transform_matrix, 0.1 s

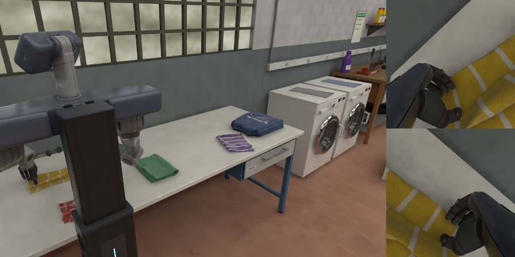R 600 -98 816, -2 0 -100, 100 -5 -2, 27, tips 15 27 124, 21 69 125, 4 68 125, -13 68 121, -28 70 110. L 601 118 816, -2 0 -100, -100 5 2, 38, tips 15 -23 124, 21 -75 125, 4 -76 125, -12 -72 121, -28 -74 109. Base. Camera -818 187 1611, 72 -57 -40, -62 -79 0
right matrix: 0.054 0.998 -0.016 0.600 0.999 -0.054 -0.001 -0.098 -0.002 -0.016 -1.000 0.816; gripper: 0.027; thumb: 0.015 0.027 0.124; index: 0.021 0.069 0.125; middle: 0.004 0.068 0.125; ring: -0.013 0.068 0.121; little: -0.028 0.070 0.110
left matrix: -0.052 -0.998 -0.016 0.601 -0.999 0.052 0.005 0.118 -0.004 0.016 -1.000 0.816; gripper: 0.038; thumb: 0.015 -0.023 0.124; index: 0.021 -0.075 0.125; middle: 0.004 -0.076 0.125; ring: -0.012 -0.072 0.121; little: -0.028 -0.074 0.109
base: 0.000 0.000 0.000

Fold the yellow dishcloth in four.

right matrix: 0.054 0.998 -0.017 0.596 0.999 -0.054 -0.002 -0.097 -0.003 -0.017 -1.000 0.816; gripper: 0.037; thumb: 0.015 0.020 0.124; index: 0.021 0.075 0.125; middle: 0.004 0.075 0.125; ring: -0.013 0.075 0.121; little: -0.028 0.077 0.110
left matrix: -0.052 -0.998 -0.018 0.598 -0.999 0.052 0.006 0.119 -0.005 0.018 -1.000 0.816; gripper: 0.049; thumb: 0.015 -0.016 0.124; index: 0.021 -0.084 0.124; middle: 0.003 -0.084 0.125; ring: -0.012 -0.078 0.121; little: -0.028 -0.080 0.109
